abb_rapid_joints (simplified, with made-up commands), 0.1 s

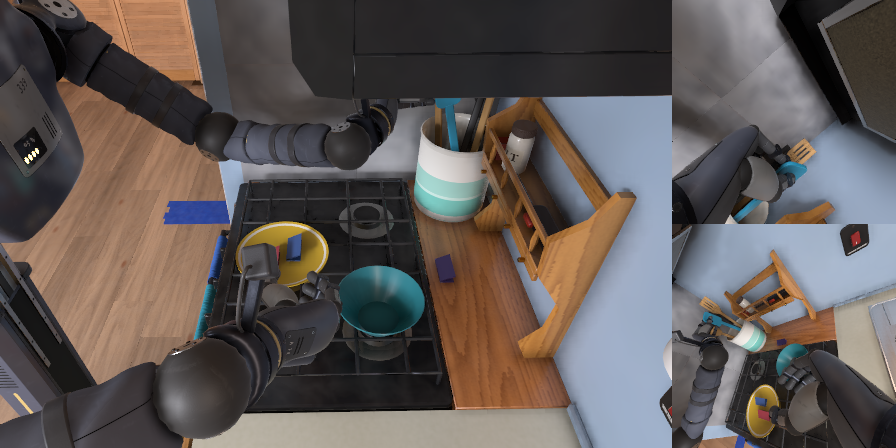R joints 54 74 -56 105 -54 47 -137, 500 -217 279, -23 91 -33, 91 9 -40, 32, tips 15 23 125, 21 70 125, 4 70 125, -12 71 122, -28 73 109. L joints 50 -1 -38 69 -66 -86 157, 738 176 344, 97 22 5, 23 -96 -13, 0, tips 15 -36 124, 22 -50 126, 3 -52 125, -12 -54 121, -27 -50 109. Torso joints 827. Camera 545 -605 711, 1 75 -66, 100 -2 0
T_ROB_R: MoveAbsJ [54.2,74.3,-56.3,105.3,-54.3,47.5,-136.9], v10, fine, tool0;
T_ROB_R: g_MoveTo 32.0;
T_ROB_R: Set_thumb [15.0,23.1,124.5];
T_ROB_R: Set_index [21.0,70.2,125.1];
T_ROB_R: Set_middle [4.1,69.8,124.9];
T_ROB_R: Set_ring [-12.4,70.6,121.8];
T_ROB_R: Set_little [-27.5,73.1,109.2];
T_ROB_L: MoveAbsJ [49.6,-0.5,-38.1,69.1,-66.3,-85.6,156.8], v10, fine, tool0;
T_ROB_L: g_MoveTo 0.3;
T_ROB_L: Set_thumb [15.2,-36.0,124.1];
T_ROB_L: Set_index [21.7,-50.2,125.6];
T_ROB_L: Set_middle [3.3,-52.3,124.5];
T_ROB_L: Set_ring [-12.5,-54.2,120.9];
T_ROB_L: Set_little [-27.2,-50.4,109.0];
Set_torso [827.1];

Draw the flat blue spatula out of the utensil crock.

T_ROB_R: MoveAbsJ [54.2,74.3,-56.2,105.3,-54.3,47.5,-136.8], v10, fine, tool0;
T_ROB_R: g_MoveTo 32.2;
T_ROB_R: Set_thumb [15.1,22.8,123.8];
T_ROB_R: Set_index [21.0,70.4,125.2];
T_ROB_R: Set_middle [4.1,69.6,125.2];
T_ROB_R: Set_ring [-12.5,70.6,121.8];
T_ROB_R: Set_little [-27.5,73.0,109.2];
T_ROB_L: MoveAbsJ [48.6,0.0,-40.3,74.5,-70.2,-88.0,156.3], v300, fine, tool0;
T_ROB_L: g_MoveTo 0.0;
T_ROB_L: Set_thumb [18.2,-61.0,113.1];
T_ROB_L: Set_index [19.4,-33.2,117.6];
T_ROB_L: Set_middle [4.2,-47.2,121.5];
T_ROB_L: Set_ring [-11.7,-52.0,119.5];
T_ROB_L: Set_little [-27.5,-50.4,108.8];
